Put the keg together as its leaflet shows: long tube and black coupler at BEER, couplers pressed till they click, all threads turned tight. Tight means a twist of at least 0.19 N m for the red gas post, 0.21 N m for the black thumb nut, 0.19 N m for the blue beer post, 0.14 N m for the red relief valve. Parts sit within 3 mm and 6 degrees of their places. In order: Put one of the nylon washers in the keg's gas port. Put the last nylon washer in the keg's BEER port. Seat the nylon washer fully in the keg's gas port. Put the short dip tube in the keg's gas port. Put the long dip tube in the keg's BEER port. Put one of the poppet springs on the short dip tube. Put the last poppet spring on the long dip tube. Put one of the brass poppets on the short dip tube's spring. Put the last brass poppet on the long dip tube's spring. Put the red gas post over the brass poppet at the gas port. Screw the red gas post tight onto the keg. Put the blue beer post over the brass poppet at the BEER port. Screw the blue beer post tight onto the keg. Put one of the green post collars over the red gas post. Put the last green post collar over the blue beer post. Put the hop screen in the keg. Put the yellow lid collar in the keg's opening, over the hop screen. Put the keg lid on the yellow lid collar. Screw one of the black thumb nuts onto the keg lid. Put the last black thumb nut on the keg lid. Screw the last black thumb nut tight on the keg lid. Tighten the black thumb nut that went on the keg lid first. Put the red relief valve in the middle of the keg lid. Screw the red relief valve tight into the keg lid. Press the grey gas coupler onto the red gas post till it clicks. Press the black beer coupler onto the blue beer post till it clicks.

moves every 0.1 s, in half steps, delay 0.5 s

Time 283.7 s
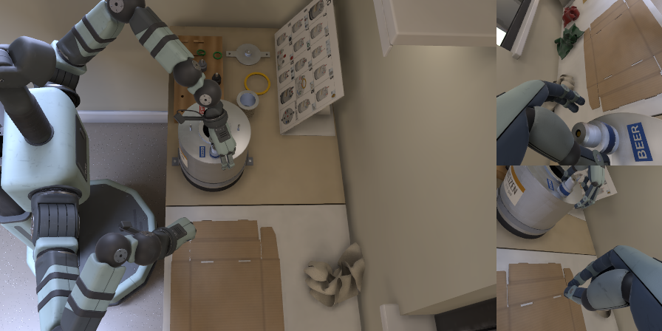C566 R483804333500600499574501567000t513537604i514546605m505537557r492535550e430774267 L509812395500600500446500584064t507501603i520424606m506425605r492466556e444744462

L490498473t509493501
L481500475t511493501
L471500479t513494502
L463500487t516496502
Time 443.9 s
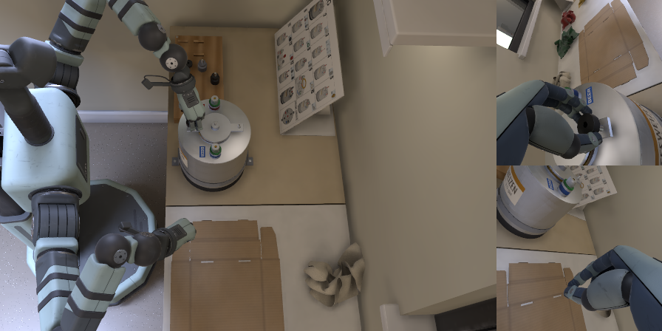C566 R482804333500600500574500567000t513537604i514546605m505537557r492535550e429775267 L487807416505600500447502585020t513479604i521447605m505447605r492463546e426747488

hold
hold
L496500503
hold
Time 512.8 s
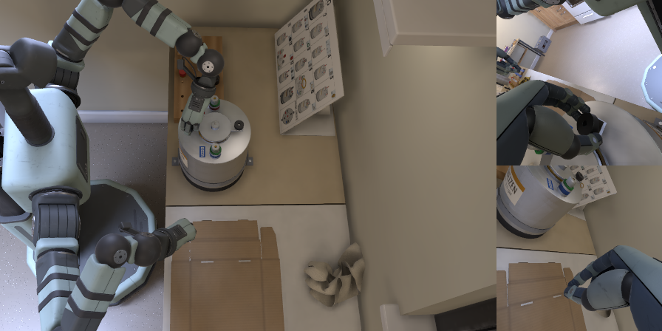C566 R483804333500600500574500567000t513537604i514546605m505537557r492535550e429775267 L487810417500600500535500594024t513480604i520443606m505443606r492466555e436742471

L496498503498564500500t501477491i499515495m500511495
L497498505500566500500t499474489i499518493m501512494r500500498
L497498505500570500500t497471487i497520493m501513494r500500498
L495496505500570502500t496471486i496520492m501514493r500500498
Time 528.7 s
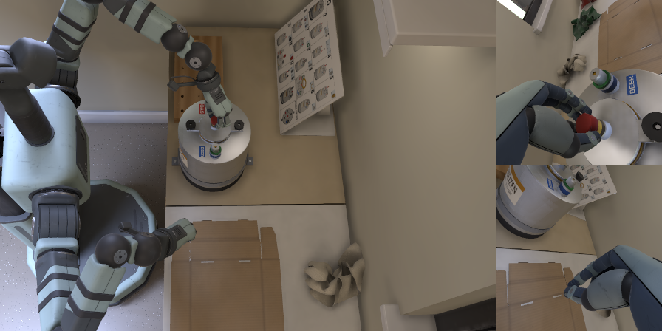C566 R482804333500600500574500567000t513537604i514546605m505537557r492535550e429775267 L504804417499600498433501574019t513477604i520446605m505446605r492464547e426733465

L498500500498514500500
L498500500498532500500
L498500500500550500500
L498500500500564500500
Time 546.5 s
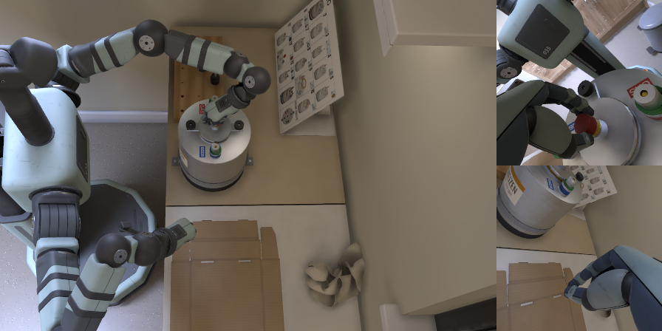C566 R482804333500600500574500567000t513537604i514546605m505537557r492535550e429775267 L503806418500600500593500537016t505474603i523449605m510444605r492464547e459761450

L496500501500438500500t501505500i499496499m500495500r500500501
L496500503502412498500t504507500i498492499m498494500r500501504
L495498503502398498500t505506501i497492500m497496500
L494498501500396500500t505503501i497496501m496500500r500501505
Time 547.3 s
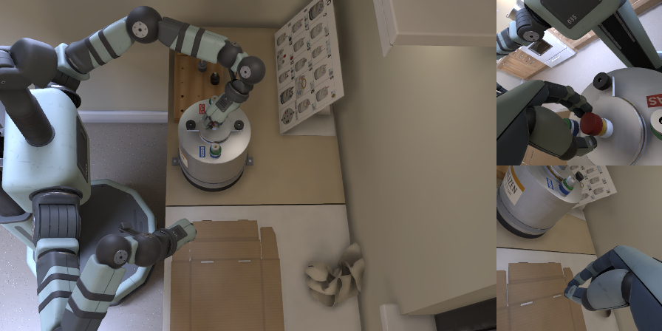C566 R483804333500600500574501567000t513537604i514546605m505537557r492535550e429775267 L504805417500600501559499581030t507481604i523441604m509437606r492465550e449750460

L498500502502396498500
L498500502502396498500
L498500502502396498500
L500500502502396498500
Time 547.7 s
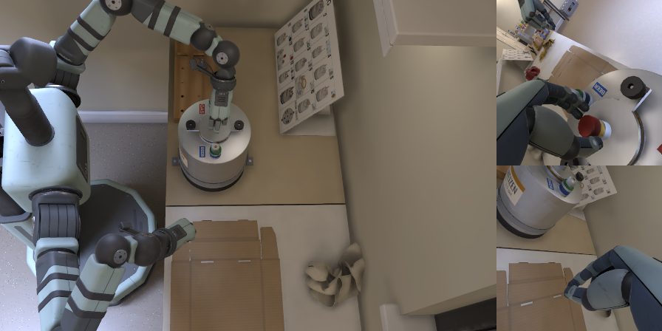C566 R482804333500600500574500567000t513537604i514546605m505537557r492535550e429775267 L504804417500600501494499600033t511483605i521438605m506438606r492466554e438740465

L500498502502396498500
L501498504502394498500
L499498504502422498500
L498498502500464498500
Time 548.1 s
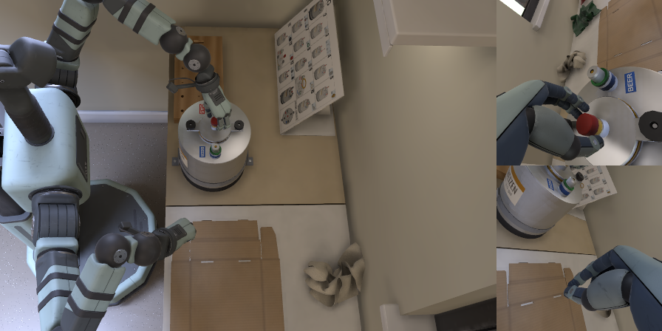C566 R482804333500600500574500567000t513537604i514546605m505537557r492535550e429775267 L504804418500600500419500558033t513483605i520438606m506438606r492466555e423730461

hold
L497500505
hold
hold
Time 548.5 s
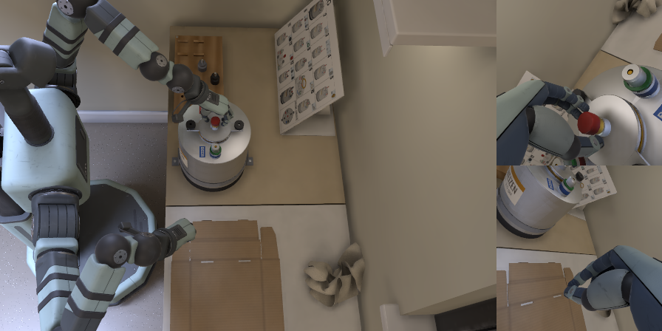C566 R482804332500600500574500567000t513537604i514546605m505537557r492535550e429775267 L504804417500600501401500487033t513483605i520438606m506438606r492466555e421726442

hold
hold
L498500500t500497500i499503500m500503500
L496498499t500494500i499506500m500506500
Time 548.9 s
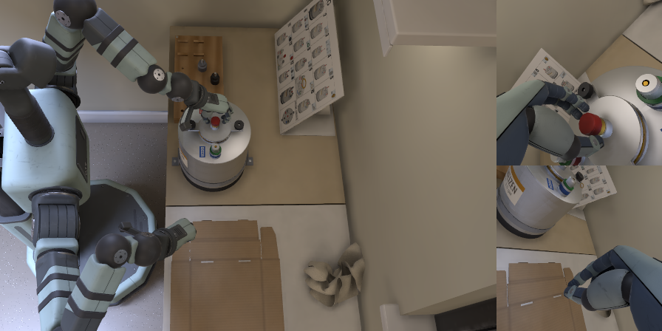C566 R483804333500600500574501567000t513537604i514546605m505537557r492535550e429775267 L504804418501600500402500478033t513483605i520438606m506438606r492466555e421726441

L496498499i500506500
L496498501500502500500t500495500i500506500m500506500
L498500500t500495500i500506500m500506500
L498500500500504500500t500494498i499504499m499504498
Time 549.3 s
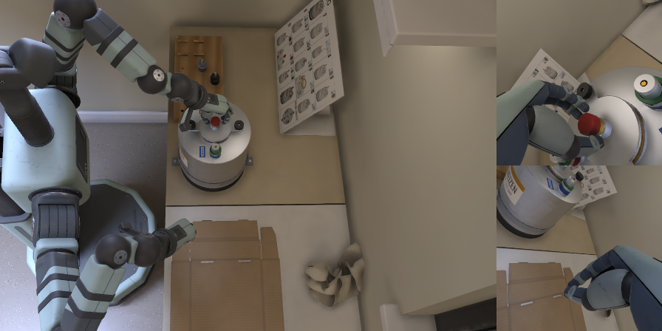C566 R482804332500600500574500567000t513537604i514546605m505537557r492535550e429775267 L504804417500600500402500478033t513483605i520438606m506438606r492466555e421726440

L496500501500516500500t502480493i499510496m499509495r500500498
L496500501500530502500t504468485i498515493m499515492
L496498501498546502500t504466483i498517493m499516492r500500497
L498498500498558500500i497518493m499517492
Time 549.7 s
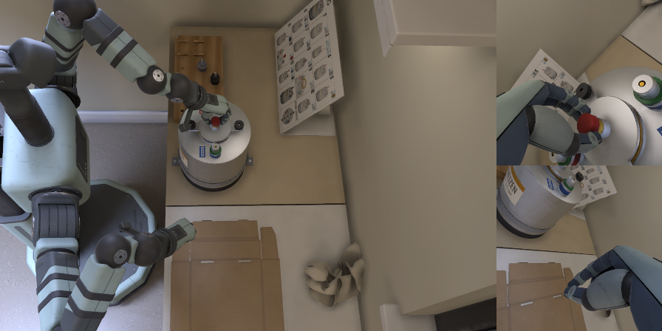C566 R482804332500600500574500567000t513537604i514546605m505537557r492535550e429775267 L504804417500600500402500479022t513478605i520444606m506444606r492466555e421726440

L498498498498564500500r500500498
L498498498498566500500r500500498
L498498498498576500500t503468484r500500498
L497496496498588500500
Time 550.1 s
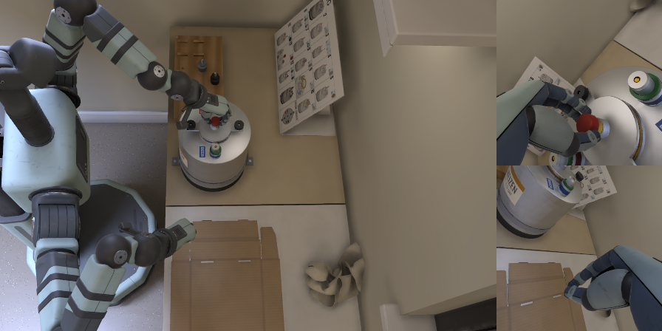C566 R483804332500600500574500567000t513537604i514546605m505537557r492535550e429775267 L504804417500600501400500491018t513476604i520446605m505445605r492466554e421726444

L497496496498594500500t503467484r500500498
L497496496498594500500
L499494494498594500500
L499494494498594500500r500499498
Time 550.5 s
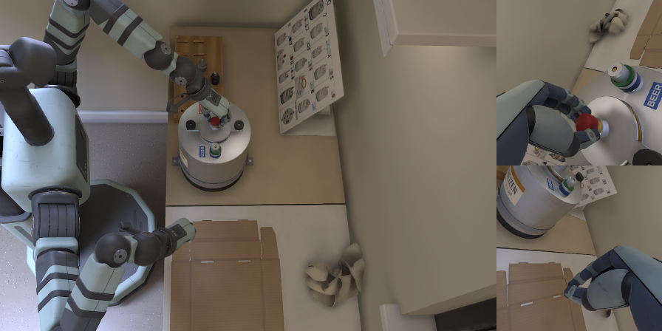C566 R482804333500600500574500567000t513537604i514546605m505537557r492535550e429775267 L504804417500600500407500536017t513475604i520446605m503446605r492466552e422728457

L499494494498594500500
L496492493500594500500
L497492495500594500500t497466483m502513493r500499499
L495492495500592500500
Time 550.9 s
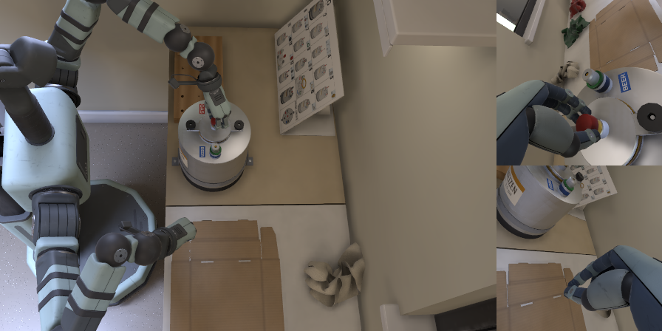C566 R483804333500600500574501567000t513537604i514546605m505537557r492535550e429775267 L504805418500600500457500590017t513476604i520447605m503446605r492466549e432737467

L495492495500572500500t491467484m501511494
L493490497500550500500
L494498501500480500500t487467484
L494498501t485468484i498519493
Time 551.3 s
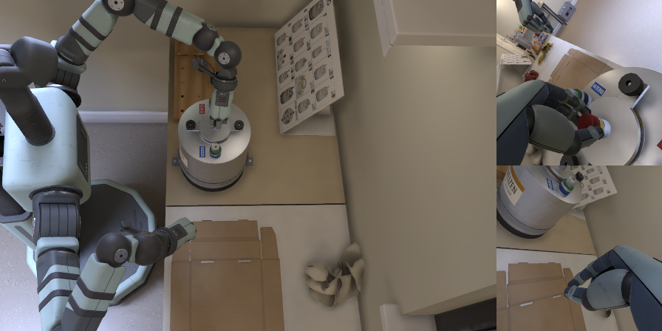C566 R483804333500600500574501567000t513537604i514546605m505537557r492535550e429775267 L504805418500600500516500599016t520476604i519446605m503449604r492465547e442744464

hold
Lt487468483m501513493
L497498496500502500500
L497498496500506500500
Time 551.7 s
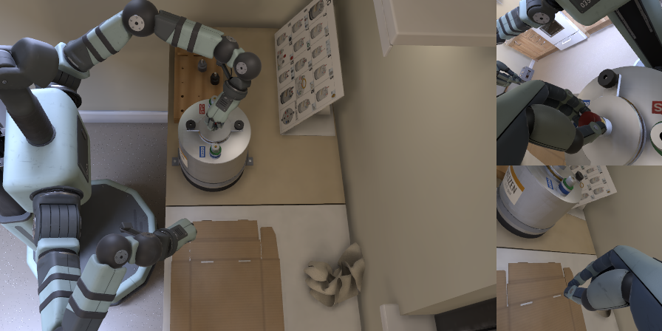C566 R483804332500600500574500567000t513537604i514546605m505537557r492535550e429775267 L504805417500600500563500578014t525474604i519445605m504450605r492464547e452753458

L498498498500514500500t487468483
L498498498500518500500
L498498498500520500500
L496498499500516500500
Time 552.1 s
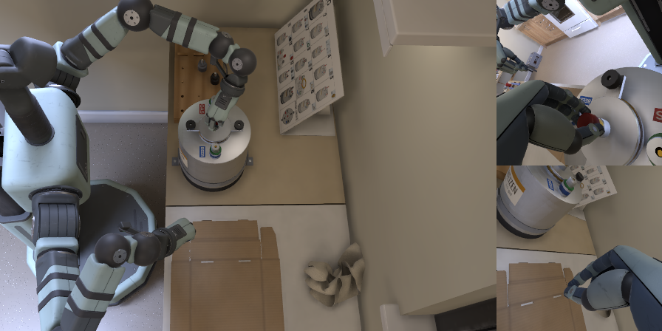C566 R482804333500600500574500567000t513537604i514546605m505537557r492535550e429775267 L504805418500600500550500587015t521475604i519445605m504448605r492464547e450750460

L496498499500510500500
hold
hold
Lt493481493i500511497m500507497
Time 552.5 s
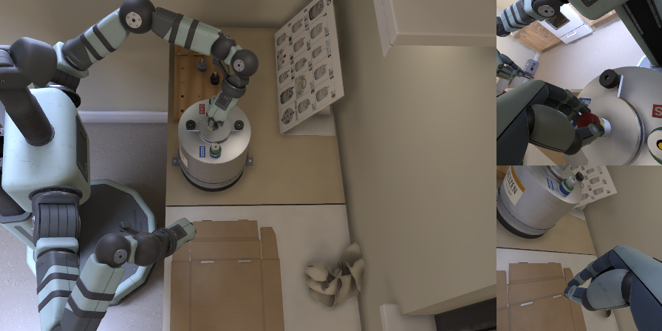C566 R482804333500600500574500567000t513537604i514546605m505537557r492535550e429775267 L504805418501600500556500583015t521474604i519445605m504448605r492464547e451752460

L496498499502502500500t499498500i500501500m500501500
L496498499502500500500t500501500i500499500m500499500
hold
L496498503500498500500t498500500i500499500m500498500
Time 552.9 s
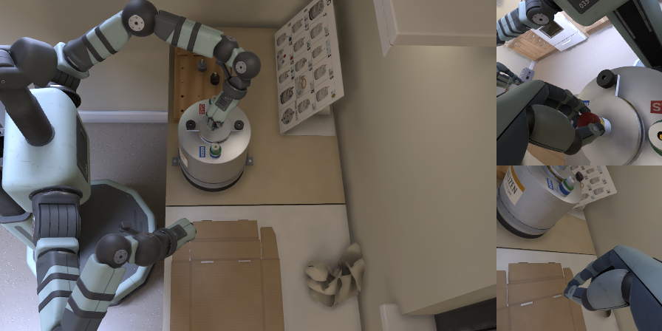C566 R483804333500600500574501567000t513537604i514546605m505537557r492535550e429775267 L504805418501600500561500579015t522474604i519445605m504449605r492464547e452753459

Li500498500m500498500
Lt498503500i500495500m500495500
L498496500500498500500t493508500i500492500m501489500r500501504
L498484500t489512500i500490500m501488500
L497472505t492512500i500489500m501488500r500500505
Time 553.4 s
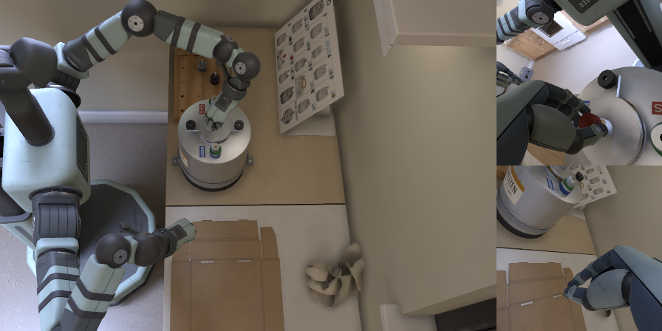C566 R482804332500600500574500567000t513537604i514546605m505537557r492535550e429775267 L504805417501600501561499579019t524477604i519444606m504448605r492464547e452752458

L493470524t496507500i501493500r500501505
L491474545500496500500t499503500i501498500
L488484568498492500500t499501500r500501503e475486536
L485494587498488500500t499500500e468486543
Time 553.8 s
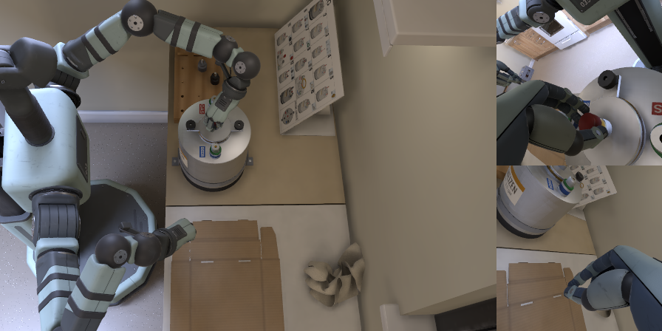C566 R482804332500600500574500567000t513537604i514546605m505537557r492535550e429775267 L504805417501600501560499580027t522480604i519439606m504443605r492465548e452752458

L483498595500484500500e467490548
L482502602500480500500
L482512602500480500500
L484522599500478500500
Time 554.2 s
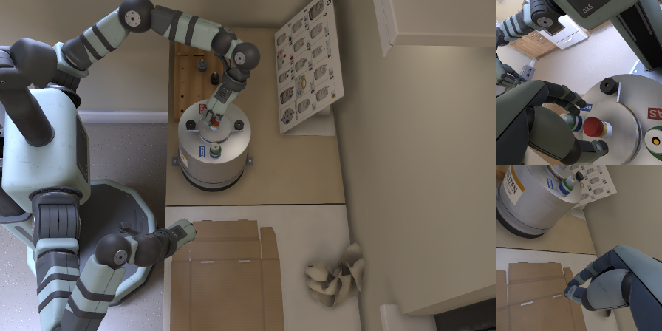C566 R483804332500600500574500567000t513537604i514546605m505537557r492535550e429775267 L503799422501600500559499581048t514491604i520430606m505431605r492466554e450751461

L485534595500478500500
L485544593500478500500
L485552587500478500500
L486558581500478500500
